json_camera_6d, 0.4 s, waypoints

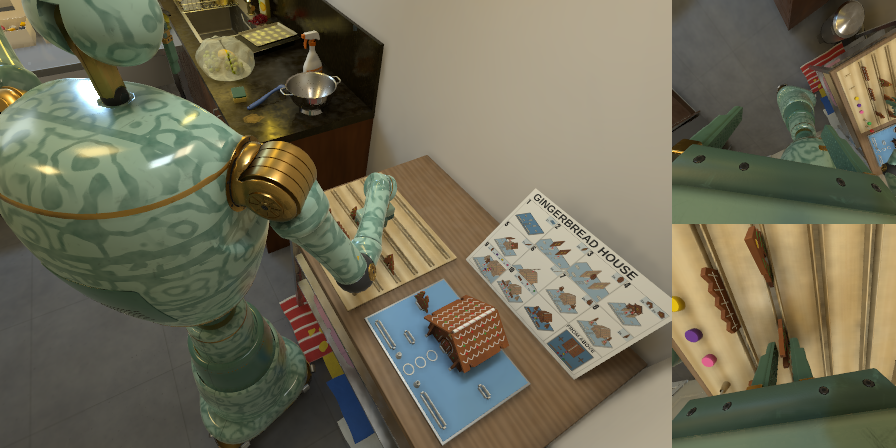R 115 32 1123, -4 64 77, 88 -34 32, 18. L -445 -392 849, -3 64 77, 96 24 -16, 110. Base. Camera 942, 3 -64 -77
{"right": {"position": [0.115, 0.032, 1.123], "rotation": [-0.467, -0.693, 0.549, 0.883, -0.341, 0.322], "gripper": 0.018}, "left": {"position": [-0.445, -0.392, 0.849], "rotation": [0.288, -0.733, 0.616, 0.957, 0.243, -0.158], "gripper": 0.110}, "base": [0.000, 0.000, 0.000]}

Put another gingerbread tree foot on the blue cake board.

{"right": {"position": [0.115, 0.033, 1.124], "rotation": [-0.467, -0.688, 0.555, 0.884, -0.343, 0.319], "gripper": 0.007}, "left": {"position": [-0.446, -0.392, 0.850], "rotation": [0.288, -0.733, 0.616, 0.957, 0.243, -0.158], "gripper": 0.110}, "base": [0.000, 0.000, 0.000]}
